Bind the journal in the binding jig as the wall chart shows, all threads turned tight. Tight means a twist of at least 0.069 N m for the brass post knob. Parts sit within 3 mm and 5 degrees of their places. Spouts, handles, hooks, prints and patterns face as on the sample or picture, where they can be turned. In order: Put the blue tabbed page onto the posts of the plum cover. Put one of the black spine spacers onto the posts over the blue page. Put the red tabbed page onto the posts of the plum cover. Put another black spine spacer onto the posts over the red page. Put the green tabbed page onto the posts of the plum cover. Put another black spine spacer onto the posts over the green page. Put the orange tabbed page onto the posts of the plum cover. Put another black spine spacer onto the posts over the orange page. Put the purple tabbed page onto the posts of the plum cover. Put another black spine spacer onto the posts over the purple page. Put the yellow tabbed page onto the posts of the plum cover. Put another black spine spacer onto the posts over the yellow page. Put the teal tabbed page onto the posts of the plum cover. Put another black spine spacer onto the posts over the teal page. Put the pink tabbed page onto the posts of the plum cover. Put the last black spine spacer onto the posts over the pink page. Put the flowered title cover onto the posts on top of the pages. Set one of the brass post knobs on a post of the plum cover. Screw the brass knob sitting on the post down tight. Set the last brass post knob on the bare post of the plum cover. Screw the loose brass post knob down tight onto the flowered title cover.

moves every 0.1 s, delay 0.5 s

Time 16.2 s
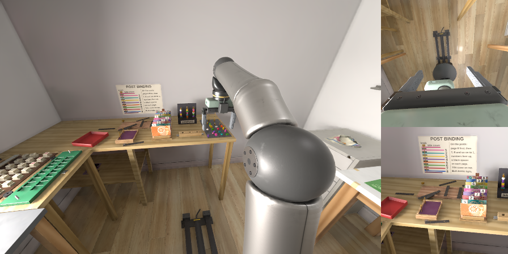C527 R530565372500600500599500513110e533531285

hold
R500498500
R500494500e500494500
R500489500e500488500
R500484500e500483499
R500480500e500481500
R500476500e500480501
R500475500e500480502
R500478500e500480501
R500480500e500480500
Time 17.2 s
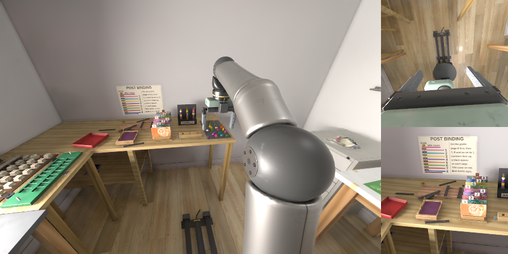C527 R530565372500600500599500513110e533531285

R500481500e500480499
R500481500e500480500
R500480500e500480500
R500480500e500480500
R500480500e500480500
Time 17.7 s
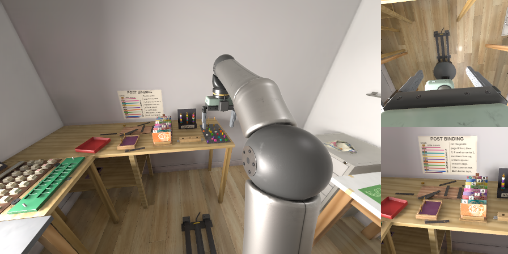C527 R530563372500600500599500513110e533531286

R500481500e500480500
R500481500e500480500
R500481500e500480500
R500481500e500480500
R500480500e500480500
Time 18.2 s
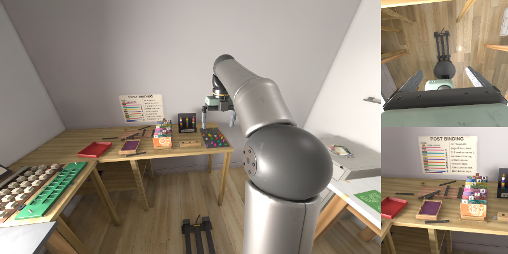C527 R530563372500600500599500513110e533531286

R500480500e500480500
R500480500e500480500
R500481500e500480500
R500483500e500480499
R500487500e500479498
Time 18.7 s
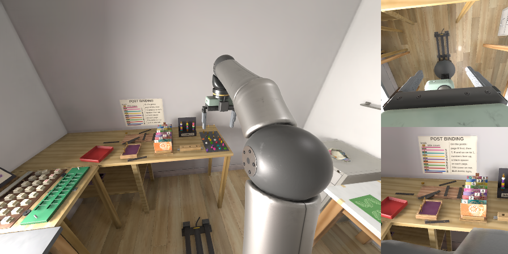C527 R530563372500600500599500513110e533533286

R500492500e500486499
hold
hold
hold
hold
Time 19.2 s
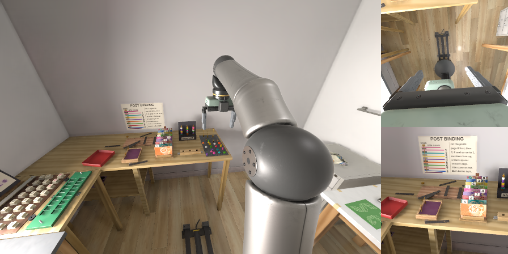C527 R530565372500600500599500513110e533531285

B501500501
B505500503
B512500508
B521500514
B529500519
B536499523
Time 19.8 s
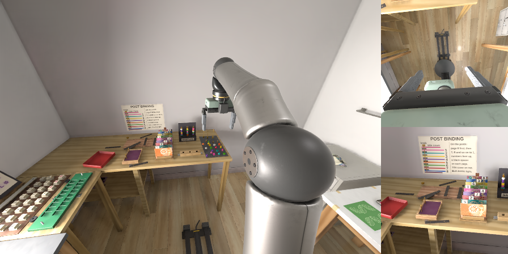C527 R530565372500600500599500513110e533531285

B543498528
B548497532
B553495535
B558494538
B562492541
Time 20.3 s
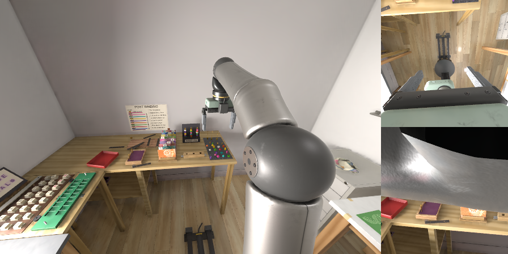C527 R530565372500600500599500513110e533531285

B563489543
B564487545
B565485546
B564482546
B562480545
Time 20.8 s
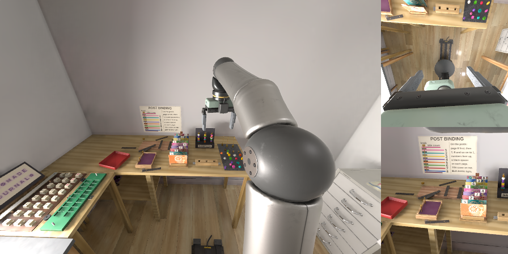C527 R530565372500600500599500513110e533531289

B560479545
B556478543
B552478541
B547478539
B541478536
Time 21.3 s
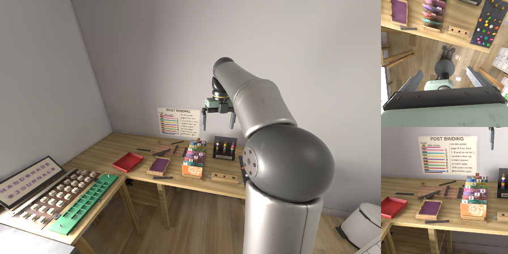C527 R530565372500600500599500513110e533531289

B536480532
B531482527
B526484523
B520487519
B513491514
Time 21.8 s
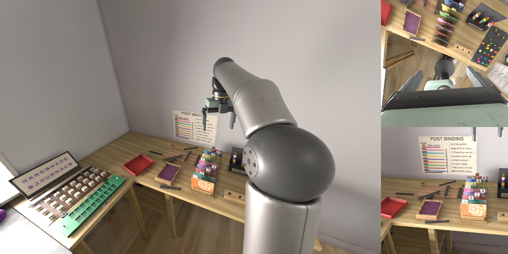C527 R530565372500600500599500513110e533531285

B505497509
hold
hold
hold
hold
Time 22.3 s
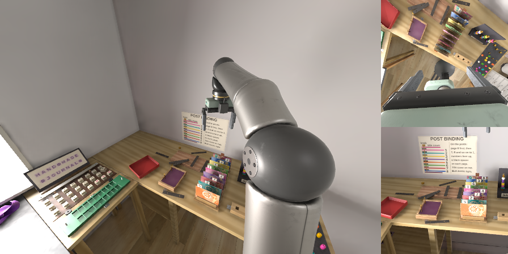C527 R530565372500600500599500513110e533531285

hold
hold
R503505503500498500500
R506510506501496501500
R511519511501494502500
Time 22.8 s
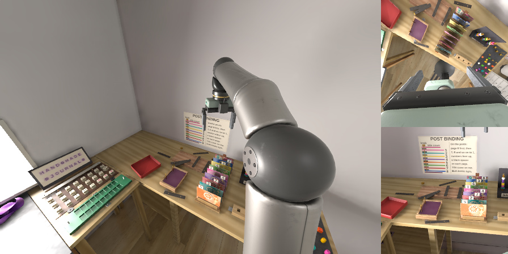C527 R530565372500600500599500513110e533531285

R515527515501491503500
R517533518502489503500
R518536519503489503500
R518537519503488504500
R518538519503488504460
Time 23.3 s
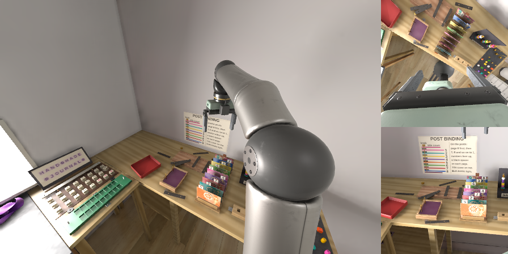C527 R533571376498600501598502521110e534532286

R517537519503488503460
R516537519504488503460
R516537520504488503460
R517537520504489503460
R517537520504489503500
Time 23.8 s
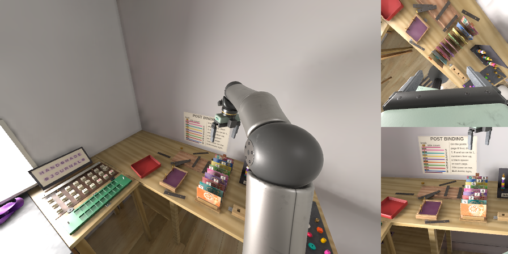C527 R542590385491600504591507540098e537534293

R517537519505488503500
R516536520505488503500
R516536520505489503500
R517537520506489502500
R517536520506489502500
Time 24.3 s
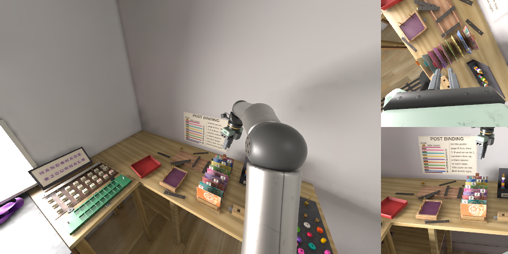C527 R551610396484598508580508560018e542539304

R517536520506489502500
R517536520506489502500
R517534519506490501500
R515530517505491501500
R511522512504493501500
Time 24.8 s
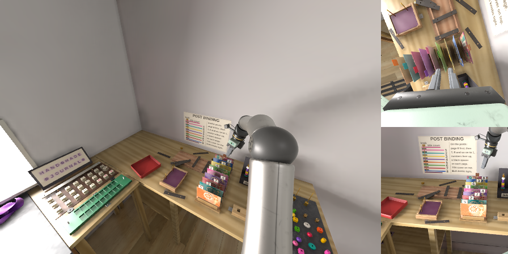C527 R561633408476596513562505578018e551548316

R507513507503496500500
R503506503
hold
hold
hold
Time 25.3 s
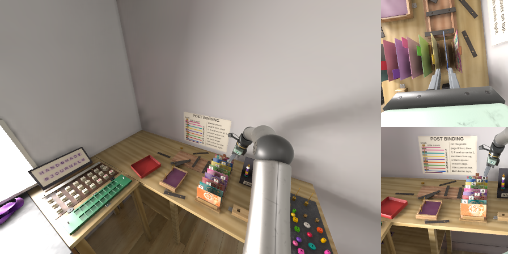C527 R569648417471594517549499587018e561560326

hold
R500503500
R500507500
R500513500
R500518501
R500519501
R500517500
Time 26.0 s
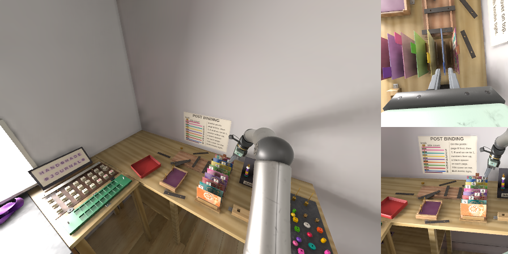C527 R569650418471594518547498588018e562561327

R500512500501500499500
R500506500
R500502500
hold
R500500500500500500482
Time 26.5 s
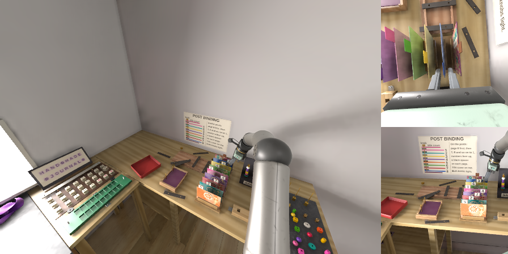C527 R569658418471594518547498588018e563564329

hold
hold
hold
hold
hold
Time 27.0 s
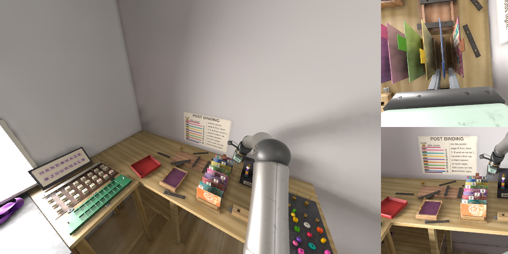C527 R570660418472594519547497588018e563565329

R500496500
R499490500500500501500
R497481501501500502500
R494472503502500504500
R490465504504499508500
R486463506506499511500
R482463509507500514500
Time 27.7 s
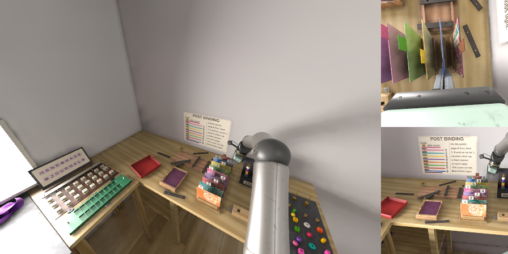C527 R569659418472594519547497588002e563564329

R477463511508500515500
R474467509507500515500
R470472505505502514500
R466481497501505513500
R463489490497508513500e491485488
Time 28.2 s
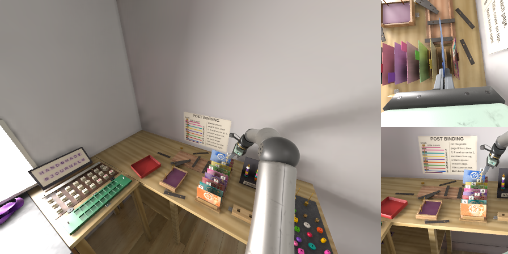C527 R563640421456586526547497588002e566559323

R461496485495509513500
R460500482493510512500
R461501481492510512500
R461501482493510512500
R463502484493510512500
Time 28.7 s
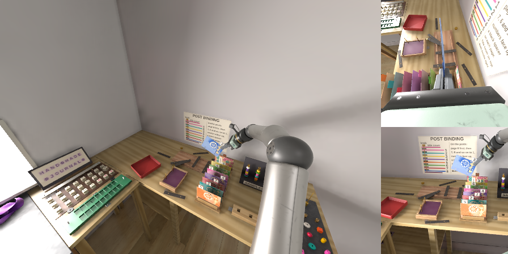C527 R548627422439572534552503585002e565554318

R464502484493510512500
R465503485492510512500
R465503485492510512500
R466504486493510512500
R468505486493510511500
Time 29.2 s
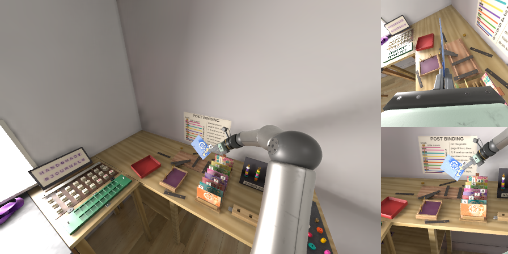C527 R526627412431561539564527572002e561547310

R470506487493510511500
R470506488493511512500
R471508489493511512500
R472509489493510512500
R474510489493510512500
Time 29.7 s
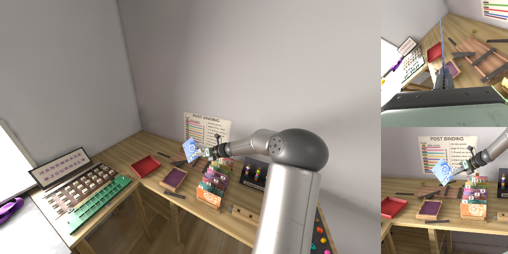C527 R507629404426551545567552553002e558543307

R475511490493510512500
R476513491493510512500
R478514492493511512500
R480517493493511512500
R483520494492511512500
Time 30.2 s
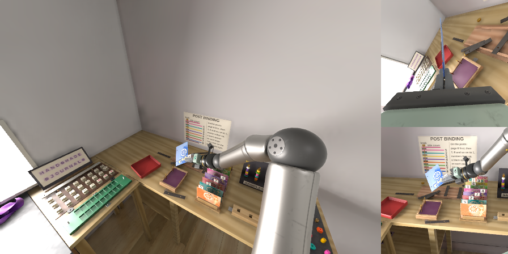C527 R489634397426540554561574528002e557544308

R486522495493510512500
R488524496493510512500
R492526499493510511500
R495525500494509510500
R497519500496507508500e501520519
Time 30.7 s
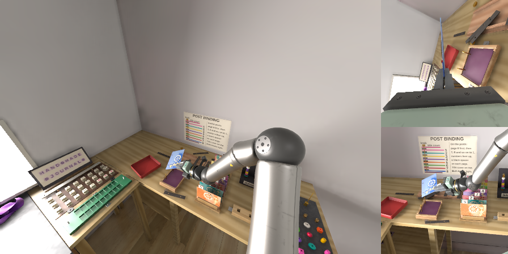C527 R478642392429532563547588508002e552549317

R499512501497504505500e503514511
R500506500e502506505
Re500501501
R500500500
hold
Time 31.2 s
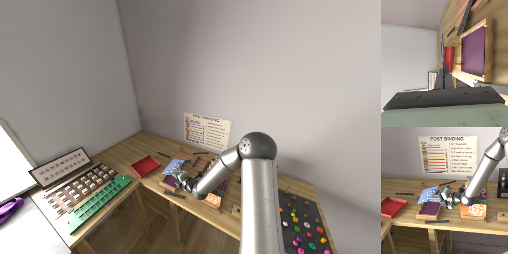C527 R473656391436526572527596489002e550561330

hold
R500501500
R501504500
R501507499501500500500
R501509499501499499500
R501510499
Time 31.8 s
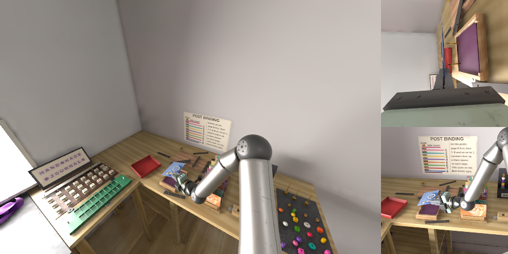C527 R473657391436526573525596487002e550562331

R501510500500500499500
R500512500499500498500
R499513500498500496500e498505505
R499515500497500495500
R499515500497500495500
